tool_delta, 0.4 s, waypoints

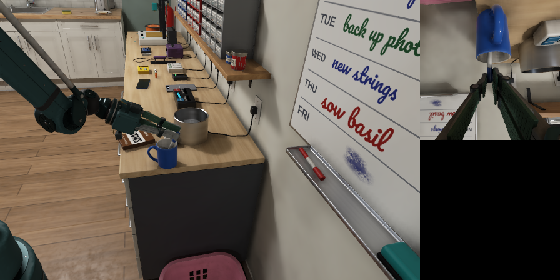R -111 530 864, 87 45 18, -17 -6 98, 15. Camera 676, 3 54 84, 100 -5 0

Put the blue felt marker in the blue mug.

R515499504501503500485
